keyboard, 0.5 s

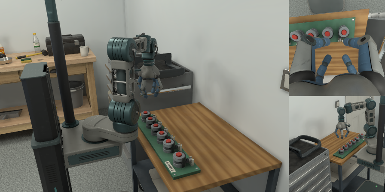R 10 514 1265, 0 100 0, 52 0 86, 55, tips 0 -37 157, 37 0 158, 0 37 158, -37 0 157. Base. Camera 714, -1 39 92, 100 3 0

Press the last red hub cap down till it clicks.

> d9 r16 s9
